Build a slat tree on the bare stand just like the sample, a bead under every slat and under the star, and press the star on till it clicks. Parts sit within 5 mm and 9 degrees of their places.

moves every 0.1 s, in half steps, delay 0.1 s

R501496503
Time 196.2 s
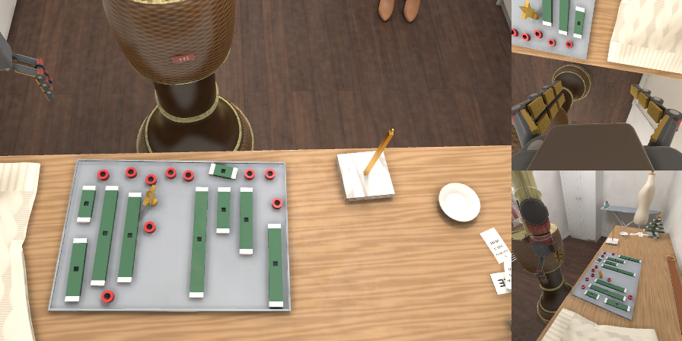C565 R377708388501600500403501476132e418562448

R516492503
R538484504
R565474502
R588466504
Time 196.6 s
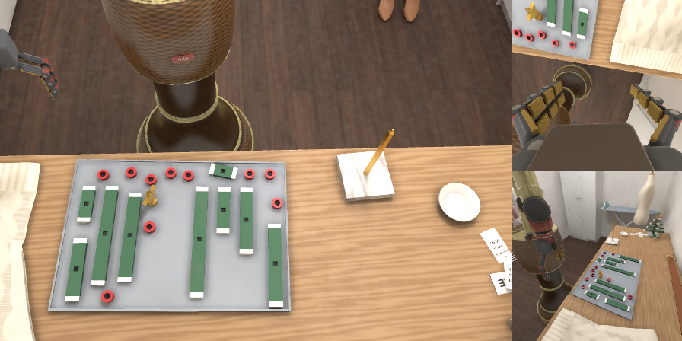C565 R384705388500600500403500476132e422560450

R601462504
R605462505
R606462503
R606460503
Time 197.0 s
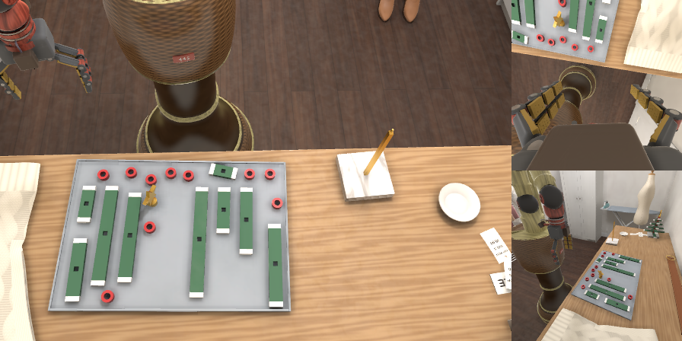C565 R406698388499600500403499476132e434554457

R606460503
R606460503
R606462503
R608462504
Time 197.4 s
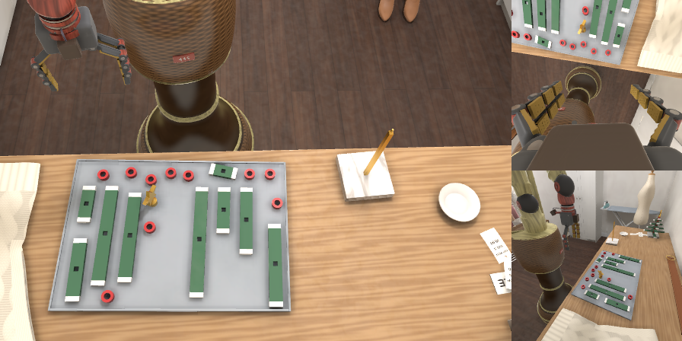C565 R427690389499600500403499477132e443550465

R608460504
R606460503
R606460503499498497500
R606462503
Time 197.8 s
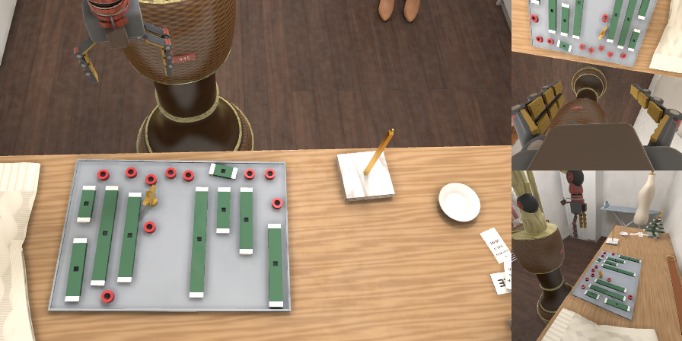C565 R450683389499600500403499476132e449548471

R604460503
R604460503
R604462503
R606462503
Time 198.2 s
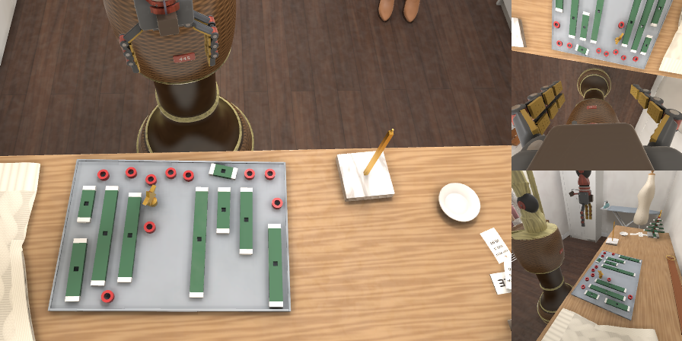C565 R471675390499600499403498476132e453547475

R604460503
R604460503
R598462502
R591466503
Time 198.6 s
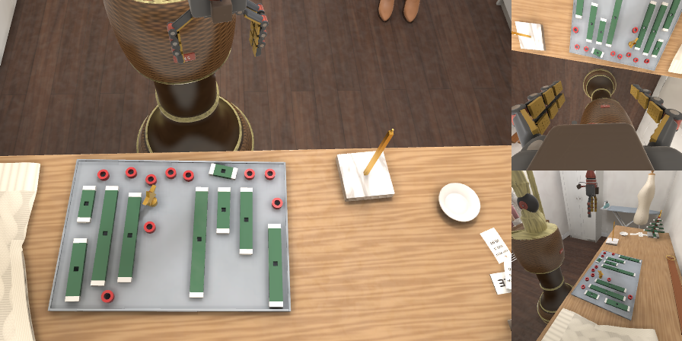C565 R493668390499600500403499476132e457547474

R574472502
R552478501
R529486500
R510492502
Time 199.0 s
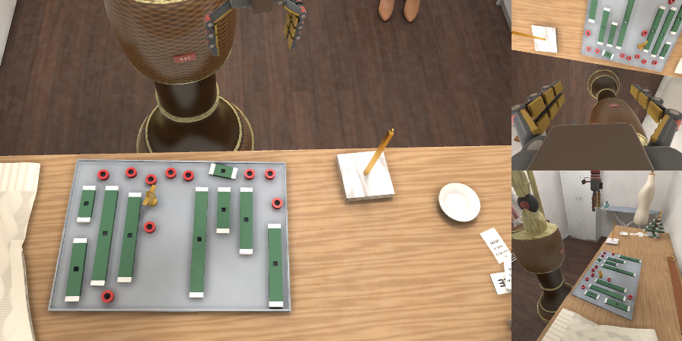C565 R506664390499600500403499476132e460547472

hold
hold
R497496501
hold
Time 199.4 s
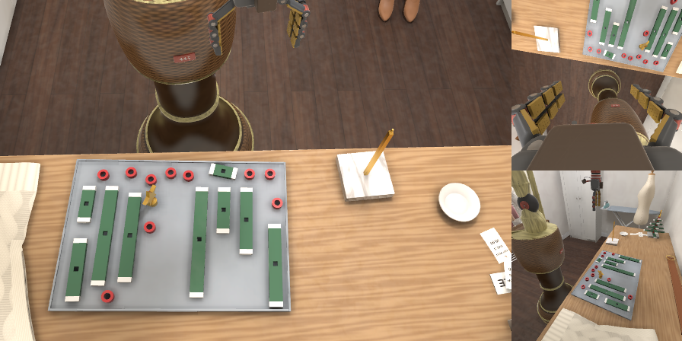C565 R506663390500600500403500476132e460547472

R497496501
R495494502
hold
hold
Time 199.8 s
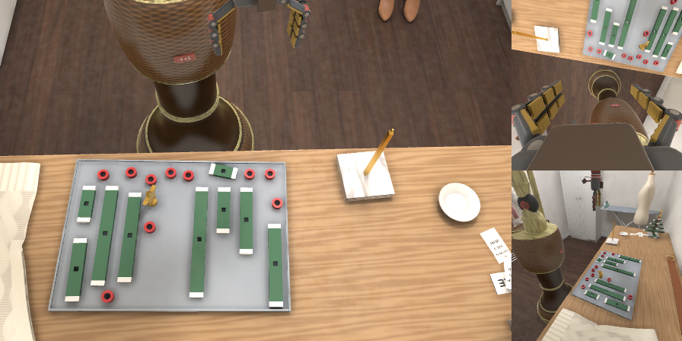C565 R506663390500600500403500476132e460547472

hold
hold
B503500494
B510499479
B519498461
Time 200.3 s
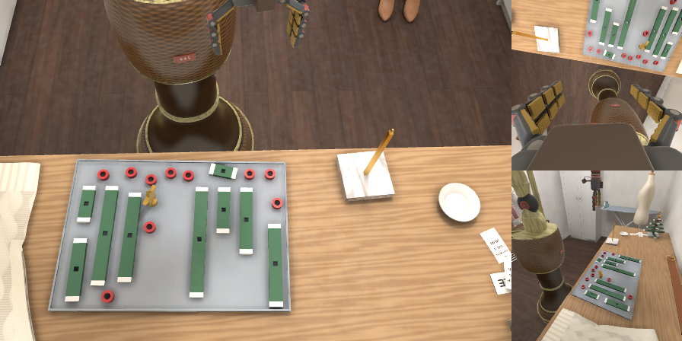C565 R505663389500600500403500477132e460547470

B525498448
B527498443
B525498447
B520498460
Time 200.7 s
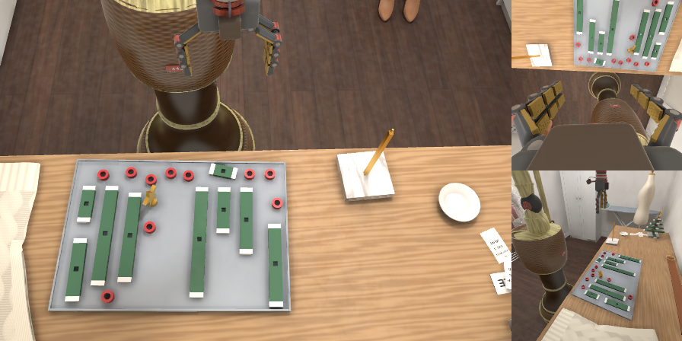C565 R489664370500600500400500491132e456547458

B511499479
hold
hold
hold
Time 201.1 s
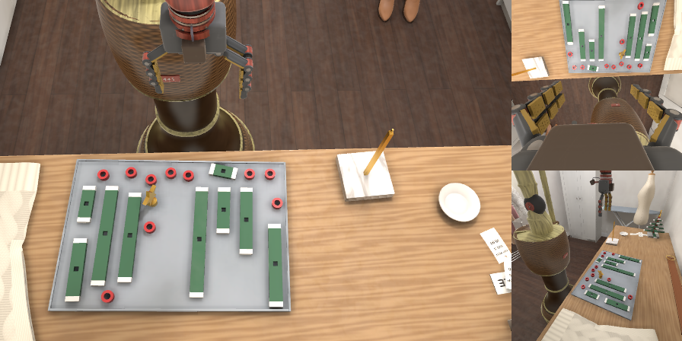C565 R482663366500600500400500497132e455546457

hold
hold
hold
hold
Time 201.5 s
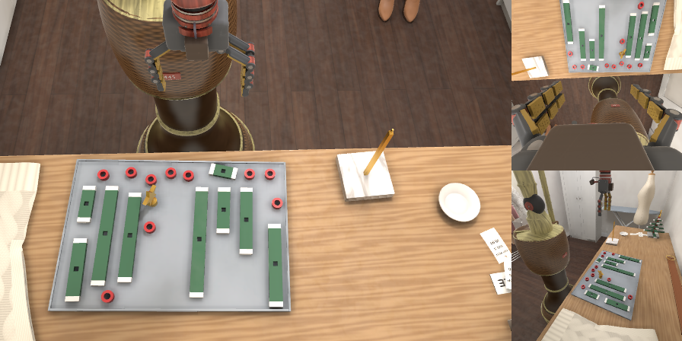C565 R482663365500600500400500497132e455547455

hold
hold
hold
hold
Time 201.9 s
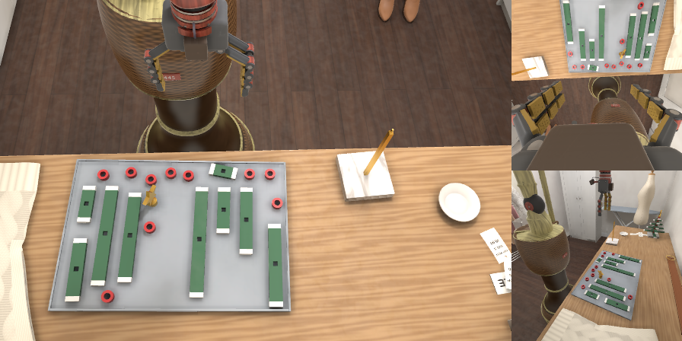C565 R482663366500600500400500497132e455547456

R497504501e501508492
R497514503e502518495
R497524503e502530495
R497532503e502538495
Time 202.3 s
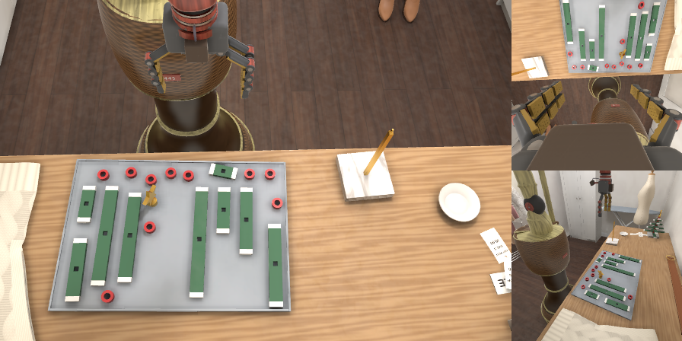C565 R482666365500600500400500497132e455550455

R498540504e501544492
R498550504e502546490
R497550503e503546488
R497544503e502544490
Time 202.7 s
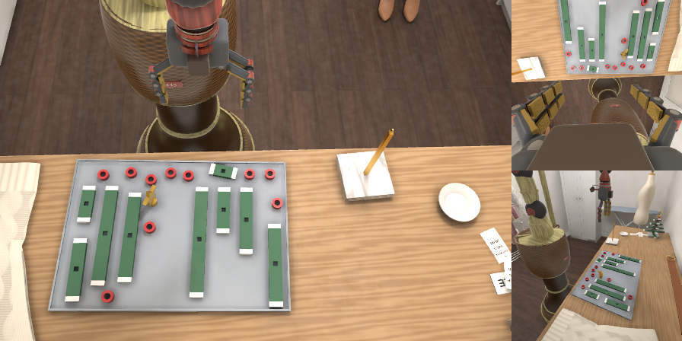C565 R482675365500600500400500497132e455559455

R497536503e502542495
R498536504e502542495
R497536503e502542495
R497538501e501544492
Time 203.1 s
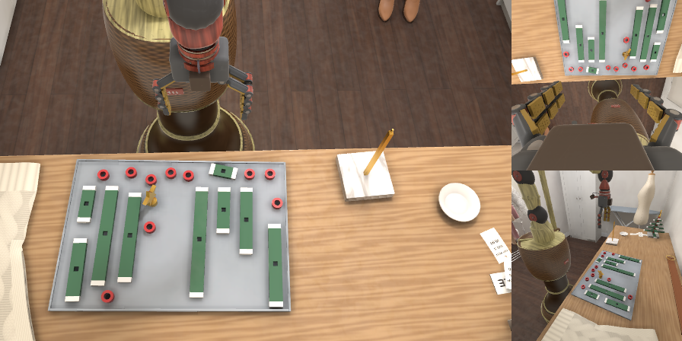C565 R482684365500600500400500497132e455567455

R497538501e503544493
R499540502e503544493
R498538504e502544495
R497540503e502544495
